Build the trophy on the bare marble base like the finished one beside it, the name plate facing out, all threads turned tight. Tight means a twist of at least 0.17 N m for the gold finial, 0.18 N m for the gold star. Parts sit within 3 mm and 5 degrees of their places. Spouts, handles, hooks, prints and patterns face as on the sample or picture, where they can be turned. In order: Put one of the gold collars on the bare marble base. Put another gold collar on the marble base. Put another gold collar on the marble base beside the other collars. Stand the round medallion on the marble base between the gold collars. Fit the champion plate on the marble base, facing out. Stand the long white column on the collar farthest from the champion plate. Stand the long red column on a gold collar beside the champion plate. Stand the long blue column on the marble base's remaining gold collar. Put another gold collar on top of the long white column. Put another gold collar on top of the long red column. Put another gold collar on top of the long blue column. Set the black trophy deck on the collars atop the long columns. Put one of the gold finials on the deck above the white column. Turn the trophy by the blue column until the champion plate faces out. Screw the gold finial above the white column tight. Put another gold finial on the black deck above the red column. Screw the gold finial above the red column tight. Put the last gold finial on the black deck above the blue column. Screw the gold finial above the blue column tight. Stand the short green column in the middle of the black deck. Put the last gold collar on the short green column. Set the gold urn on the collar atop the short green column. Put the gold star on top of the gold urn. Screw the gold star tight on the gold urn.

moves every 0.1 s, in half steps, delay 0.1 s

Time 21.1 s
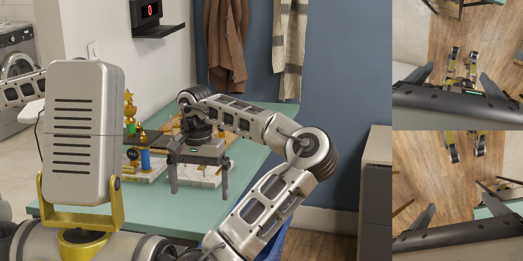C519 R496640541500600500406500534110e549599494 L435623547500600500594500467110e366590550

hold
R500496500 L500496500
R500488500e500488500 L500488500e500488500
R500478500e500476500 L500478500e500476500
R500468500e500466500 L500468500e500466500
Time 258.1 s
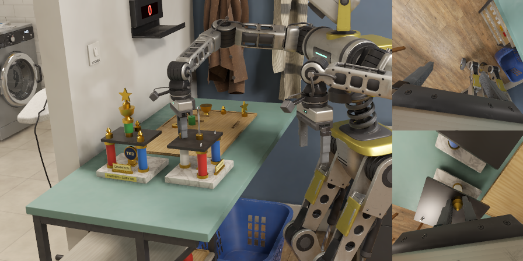C519 R481662697500600500480500598024e519589756 L570641596500600500473500596110e637596571

R502500500500612500500e501486494
R502500500500612500500
R500500500500612500500
R498500500500610500500
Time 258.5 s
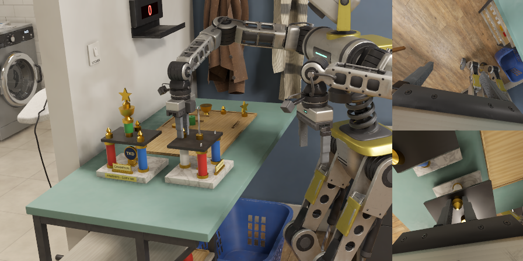C519 R482662697500600500558500582023e520587756 L570641596500600500473500596110e637596571

R500500500500600500500
R500500500500586500500
R500500500500562500500
R500500500500540500500
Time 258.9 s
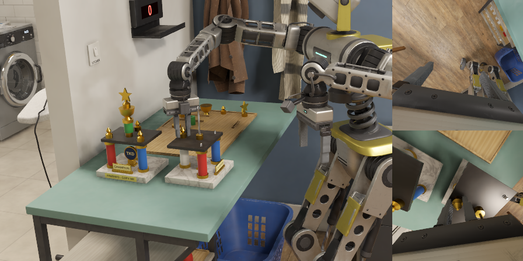C519 R482662697500600500596500527024e520585755 L570641596500600500473500596110e637596571

R500500500500520500500
hold
hold
R500500500500500500510
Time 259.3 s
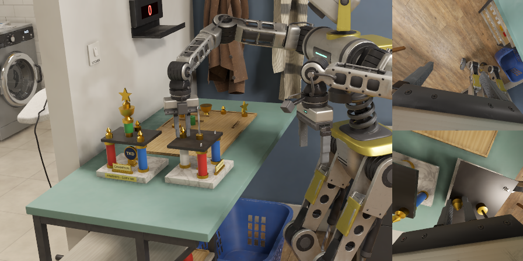C519 R482662697500600500599500515023e520585755 L570641596500600500473500596110e637596571

R500500500500500500509
hold
hold
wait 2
R500500500500456500500
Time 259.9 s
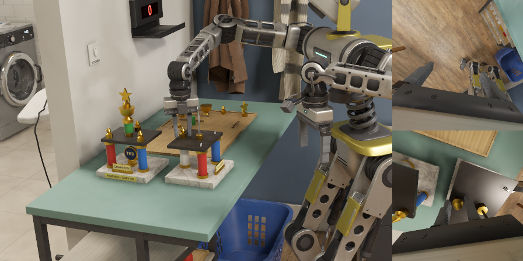C519 R482662697500600500599500514032e520585755 L570641596500600500473500596110e637596571

R500500500500410500500
R500500500500390500500e500502502
R500498500500390500500
R500498500500390500500
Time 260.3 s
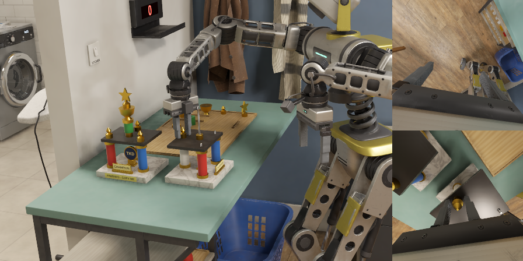C519 R482662697500600500571500570032e520586755 L570641596500600500473500596110e637596571

R500500500500390500500
R500502500500390500500
R500502500500390500500
R498500500500390500500
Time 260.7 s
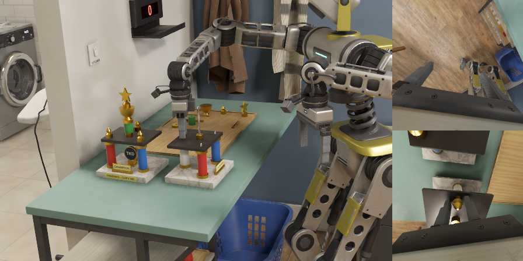C519 R482662697500600500497500600032e519588756 L570641596500600500473500596110e637596571

R500500500500398500500
R500500500500436500500
R500500500498476500500
hold
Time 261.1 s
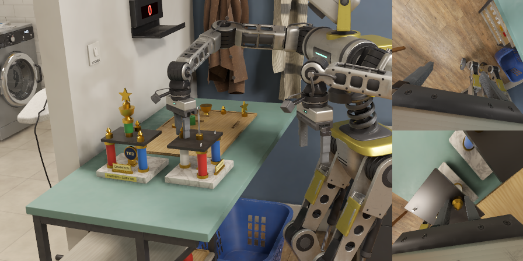C519 R481662697500600500441500581032e519590756 L570641596500600500473500596110e637596571

R500500500500500500468
hold
hold
hold
R500500500500508500500
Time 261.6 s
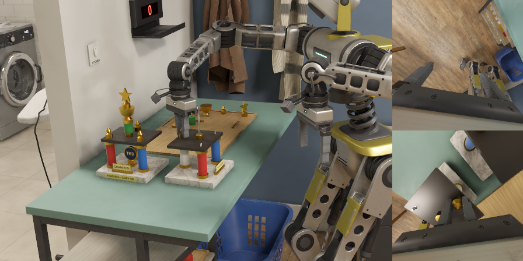C519 R481662697500600500441500581023e519590757 L570641596500600500473500596110e637596571

R500500500500546500500
R500500500500588500500
R500500500500608500500e501486494
R500500500500612500500
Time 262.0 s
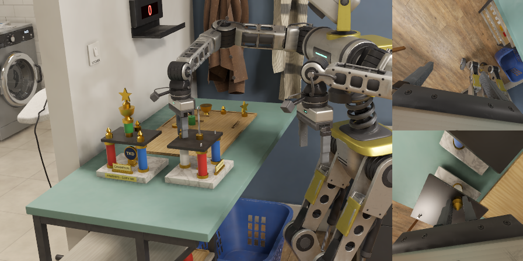C519 R481662698500600500470500595024e519590757 L570641596500600500473500596110e637596571

R500500500500612500500
R500500500500612500500
R500498500500612500500
R500498500500610500500
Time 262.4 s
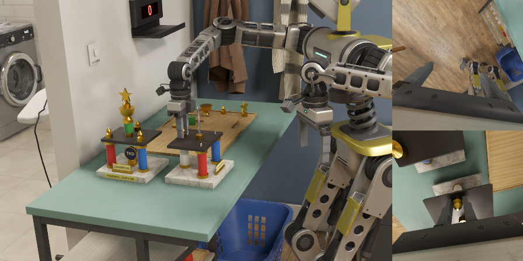C519 R481662698500600500549500587024e520587756 L570641596500600500473500596110e637596571

R500500500500600500500
R500500500500586500500e503486493
R500500500500562500500
R500500500500540500500
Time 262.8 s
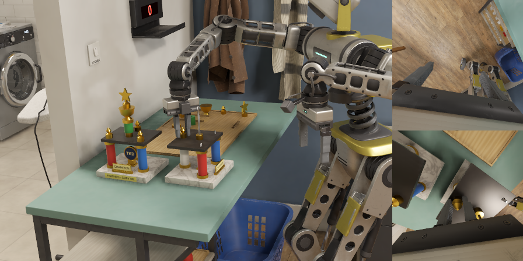C519 R482662698500600500595500532024e520585755 L570641596500600500473500596110e637596571

R500500500498520500500
hold
hold
R500500500500500500510
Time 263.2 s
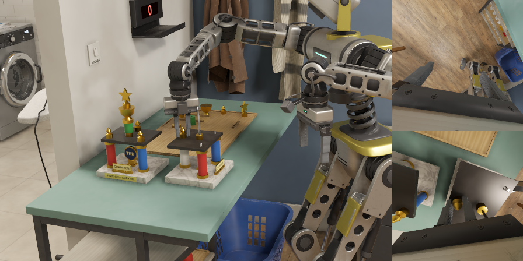C519 R482662697500600500599500514023e520584755 L570641596500600500473500596110e637596571

R500500500500500500509
hold
hold
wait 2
R500500500500454500500
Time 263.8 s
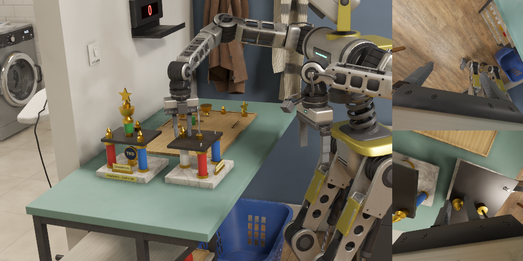C519 R482662697500600500599500514032e520584755 L570641596500600500473500596110e636596571

R500500500500408500500
R500500500500392500500
R500500500500390500500
R500500500500390500500
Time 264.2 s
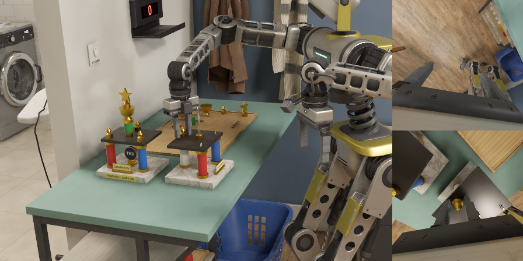C519 R482662697500600500578500563032e520586755 L570641596500600500473500596110e636596571

R500500500500390500500
R500500500500390502500
R500500500500390502500
R500500500500390500500e500500500
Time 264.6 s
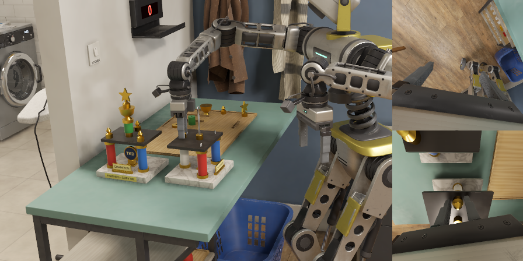C519 R482662697500600500507500600032e519589756 L570641596500600500473500596110e637596571

R500500500500398500500
R500500500500436500500
R500500500500476500500
R500500500
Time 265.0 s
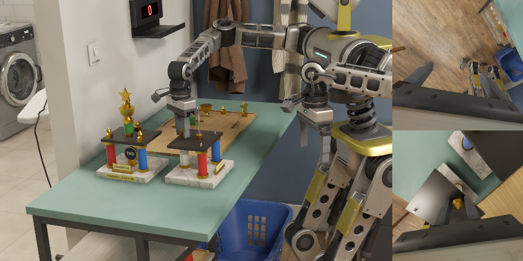C519 R482662697500600500442500582032e519589757 L570641596500600500473500596110e637596571

R500500500500500500468
hold
hold
hold
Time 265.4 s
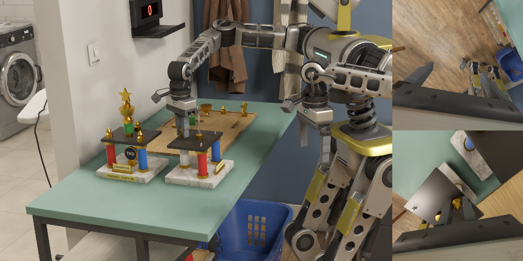C519 R482662698500600500441500581023e519589757 L570641596500600500473500596110e637596571

R500500500500508500500
R500500500500546500500
R500500500500588500500
R500500500500608500500
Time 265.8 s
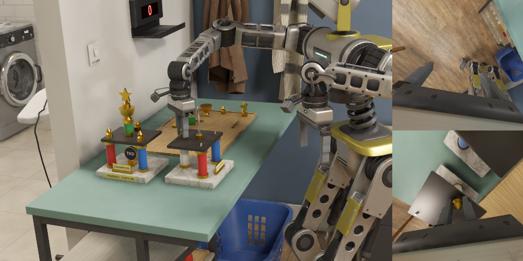C519 R482662698500600500460500592024e519589757 L570641596500600500473500596110e637596571

R500500500500612500500
R500500500500612500500
R500500500500612500500
R500500500500612500500
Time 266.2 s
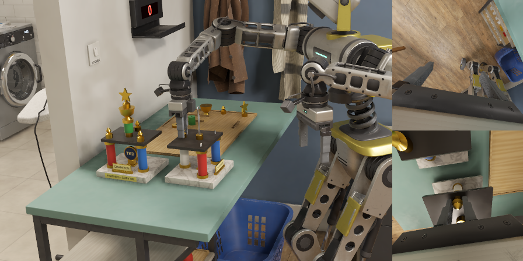C519 R482662697500600500540500592024e519588756 L570641596500600500473500596110e637596571

R500500500500610500500e503484493
R500500500500600500500
R500500500500586500500
R500500500500562500500
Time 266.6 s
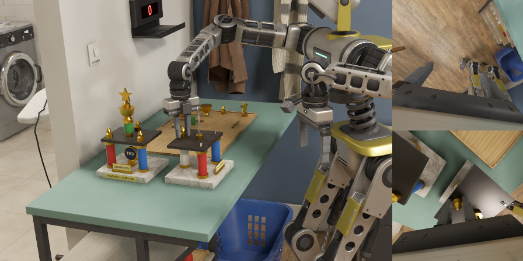C519 R482662697500600500592500539024e520585755 L570641596500600500473500596110e637596571

R500500500500540500500
R500500500500520500500
hold
hold
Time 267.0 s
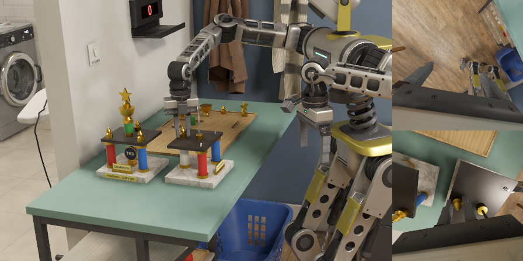C519 R482662697500600500599500514023e520584754 L570641596500600500473500596110e637596571

R500500500500500500510
R500500500500500500509
hold
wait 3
R500500500500454500500
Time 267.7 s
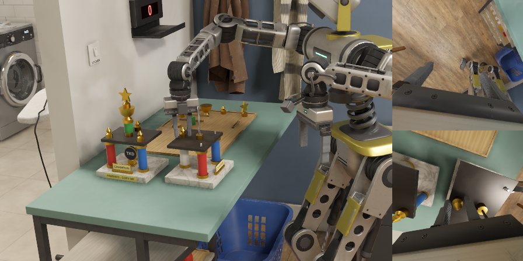C519 R482662697500600500599500514032e520584754 L570641596500600500473500596110e636596571

R500500500500410500500
R500500500500392500500
R500500500500390500500
R500500500500390500500
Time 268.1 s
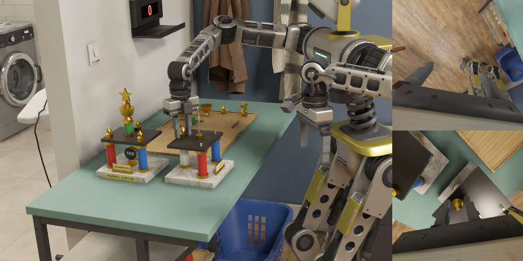C519 R481662697500600500578500563032e520586755 L570641596500600500473500596110e637596571

R500500500500390500500
R500500500500390500500
R500500500500390500500
R500500500500390500500e501502504
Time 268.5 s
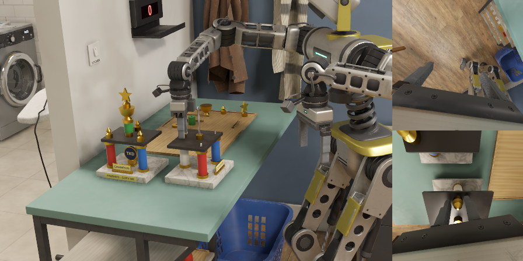C519 R481662697500600500507500600032e519589756 L570641596500600500473500596110e637596571

R500500500500396500500
R500500500500434500500
hold
hold
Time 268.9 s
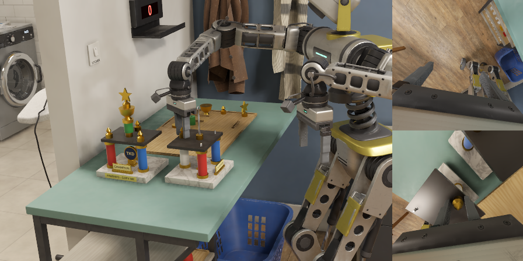C519 R482662697500600500442500581032e519590757 L570641596500600500473500596110e637596571

R500500500500500500468
hold
hold
hold
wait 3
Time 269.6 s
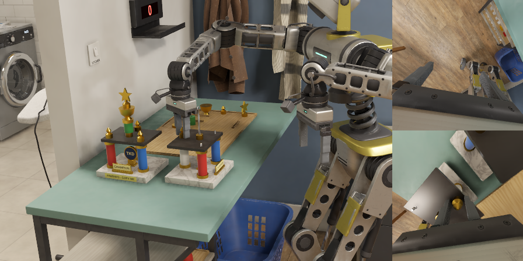C519 R482662698500600500441500581023e519590757 L570641596500600500473500596110e637596571

hold
R500500500500508500500
R500500500500546500500
R500500500500588500500
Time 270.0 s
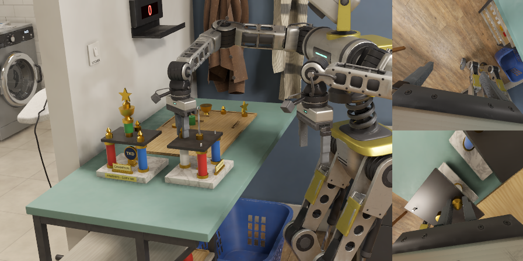C519 R482662698500600500446500584023e519590757 L570641596500600500473500596110e637596571

R500500500500608500500
R500500500500612500500
R500500500500612500500e501488494
R500500500500612500500
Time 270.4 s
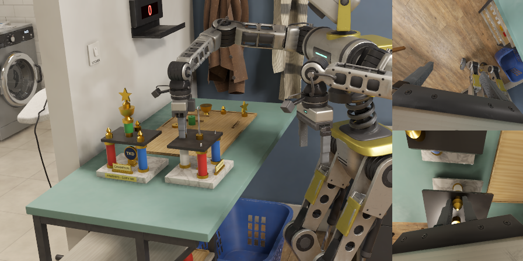C519 R482662698500600500521500598024e519589756 L570641596500600500473500596110e637596571

R500498500500612500500
R500498500500610500500
R500500500500600500500
R500500500500586500500
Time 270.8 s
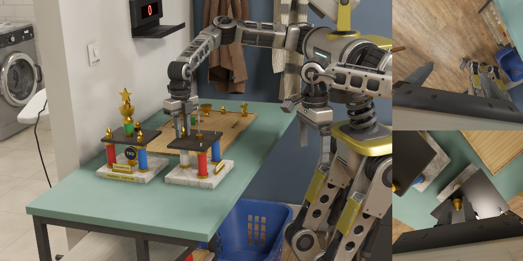C519 R482662698500600500585500553024e520586755 L570641596500600500473500596110e637596571

R500500500500562500500e503486495
R500500500500540500500
R500500500500520500500
hold
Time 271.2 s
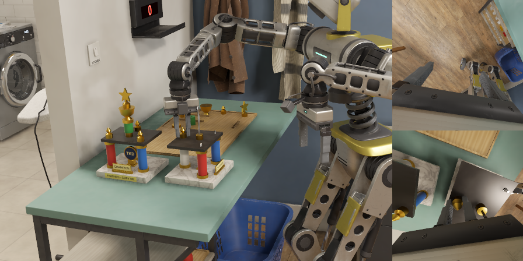C519 R482662697500600500599500515023e520584754 L570641596500600500473500596110e637596571

R500500500
hold
R500500500500500500510
R500500500500500500509
hold
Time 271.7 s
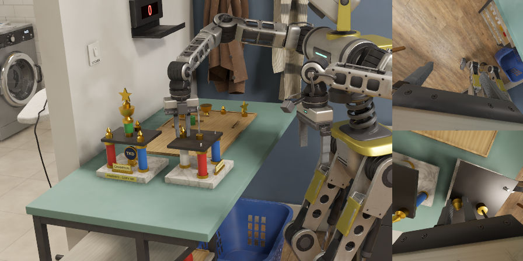C519 R482662697500600500599500514033e520584754 L570641596500600500473500596110e637596571

hold
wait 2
R500500500500454500500
R500500500500408500500
R500500500500392500500
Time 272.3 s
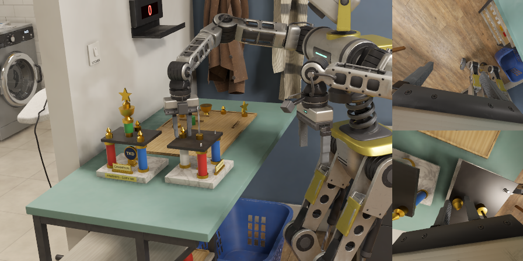C519 R481662697500600500596500527032e520585754 L570641596500600500473500596110e637596571

R500500500500390500500
R500500500500390500500
R500500500500390500500
R500500500500390500500
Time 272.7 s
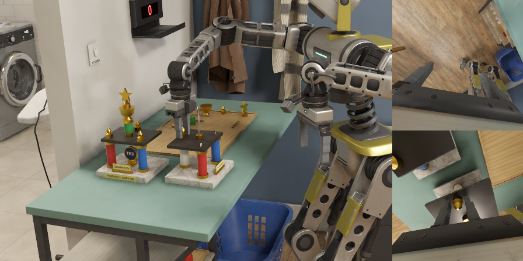C519 R481662697500600500546500589032e519587756 L570641596500600500473500596110e637596571

R500500500500390500500
R500500500500390500500
R500500500500398500500
R500500500500436500500
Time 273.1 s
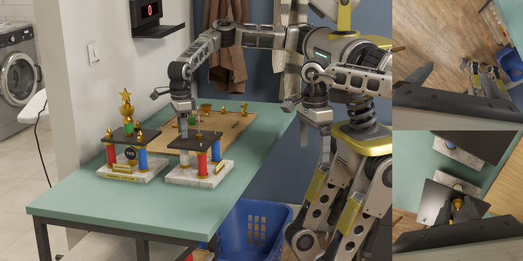C519 R481662697500600500466500594032e519590757 L570641596500600500473500596110e637596571

R500500500500476500500
hold
R500500500500500500468
hold
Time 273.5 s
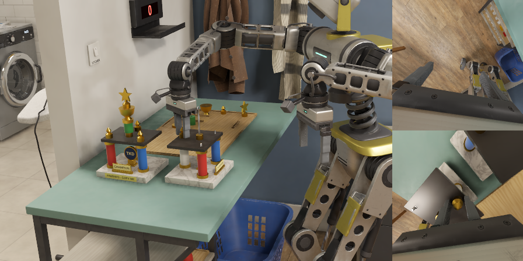C519 R481662697500600500441500581032e519590757 L570641596500600500473500596110e637596571

hold
hold
R500500500500508500500
R500500500500546500500e502490498
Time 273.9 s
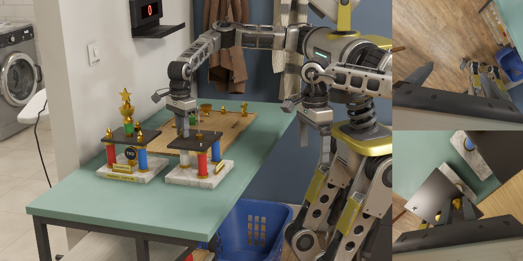C519 R481662698500600500441500581023e519590757 L570641596500600500473500596110e637596571

R500500500500588500500
R500500500500608500500
R500500500500612500500
R500500500500612500500
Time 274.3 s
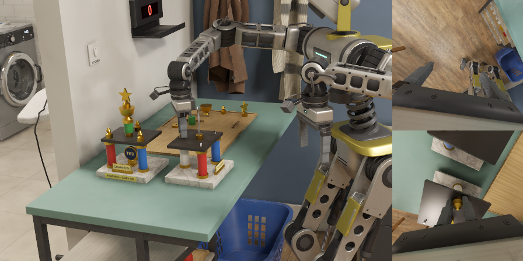C519 R481662698500600500490500599023e519589756 L570641596500600500473500596110e637596571

R500500500500612500500
R500500500500612500500e501488494
R500500500500610500500
R500500500500600500500
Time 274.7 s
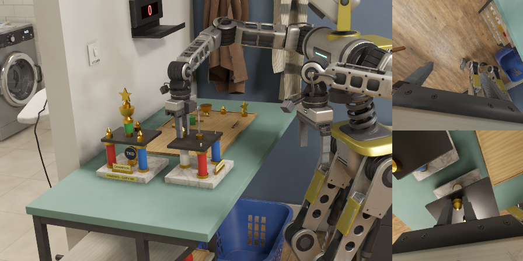C519 R482662697500600500566500575023e520587756 L570641596500600500473500596110e637596571

R500500500500586500500
R500500500500562500500
R500500500500540500500
R500500500500520500500
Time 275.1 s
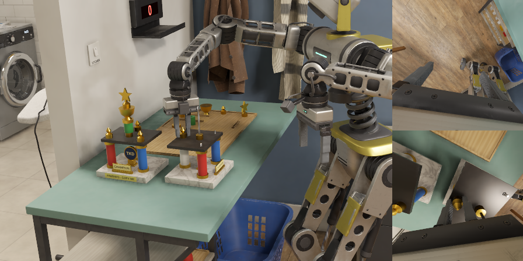C519 R482662698500600500597500523024e520585755 L570641596500600500473500596110e637596571

hold
hold
R500500500500500500510
R500500500500500500509
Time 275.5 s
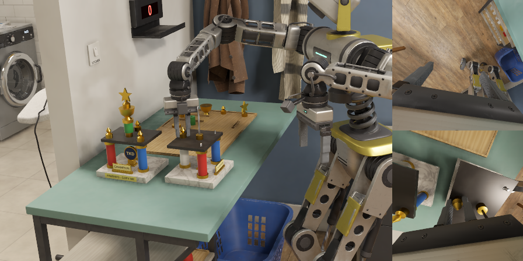C519 R482662697500600500599500514023e520585755 L570641596500600500473500596110e637596571

hold
hold
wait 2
R500500500500454500500
R500500500500408500500
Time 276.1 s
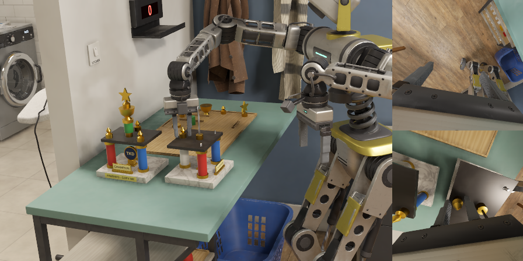C519 R482662697500600500599500514032e520585755 L570641596500600500473500596110e637596571

R500500500500392500500e498508502
R500500500500390500500
R500500500500390500500
R500502500500390500500
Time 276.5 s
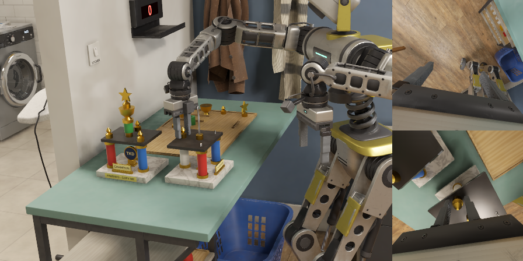C519 R482662697500600500563500577032e520587755 L570641596500600500473500596110e637596571

R500500500500390500500
R500500500500390500500
R500500500500390500500e501502504
R500500500500398500500
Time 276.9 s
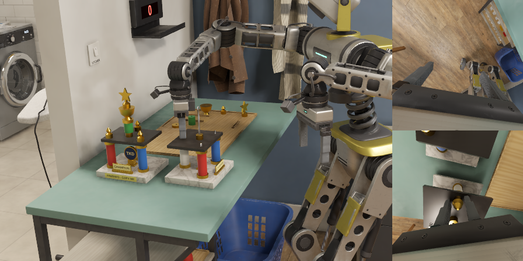C519 R482662697500600500486500599032e519589756 L570641596500600500473500596110e637596571

R500500500500436500500
R500502500500476500500
R500500500
R500498500500500500468
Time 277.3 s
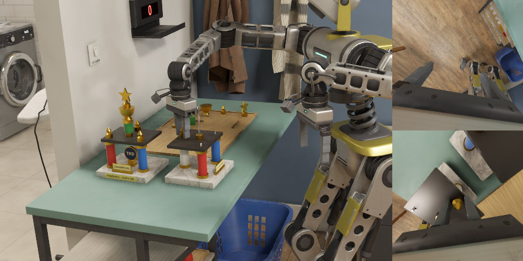C519 R482662698500600500441500581032e519590757 L570641596500600500473500596110e637596571

hold
hold
hold
R500500500500508500500
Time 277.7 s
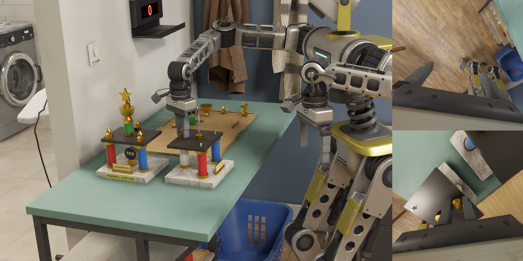C519 R482662698500600500441500581023e519590757 L570641596500600500473500596110e637596571

R500500500500546500500
R500500500500588500500
R500500500500608500500
R500500500500612500500
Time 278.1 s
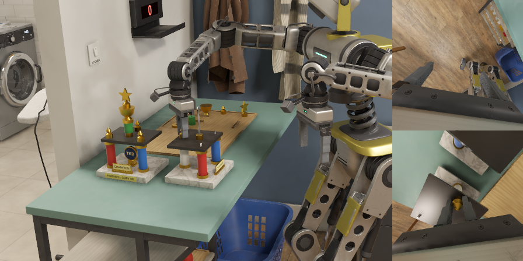C519 R481662698500600500470500595024e519589757 L570641596500600500473500596110e637596571

R500500500500612500500e501488494
R500500500500612500500
R500500500500612500500
R500500500500610500500
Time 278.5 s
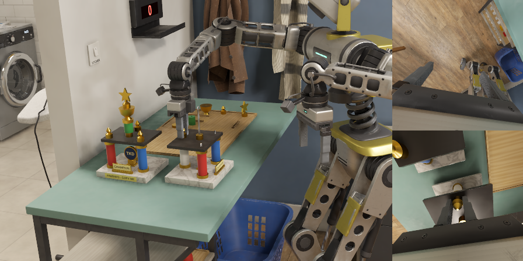C519 R481662698500600500549500587024e519587756 L570641596500600500473500596110e637596571

R500500500500600500500
R500500500500586500500
R500500500500562500500
R500500500500540500500
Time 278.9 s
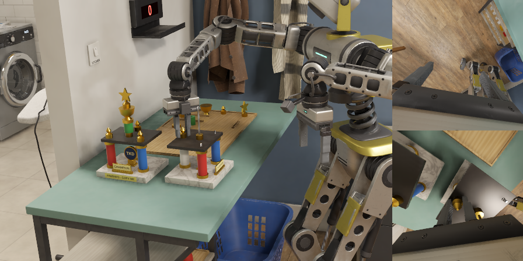C519 R482662698500600500595500532024e520586755 L570641596500600500473500596110e637596571

R500500500500520500500
hold
hold
R500500500500500500510
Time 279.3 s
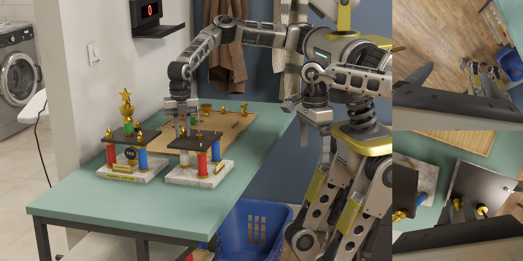C519 R482662698500600500599500514023e520585755 L570641596500600500473500596110e637596571

R500500500500500500509
hold
hold
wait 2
R500500500500454500500e500500500
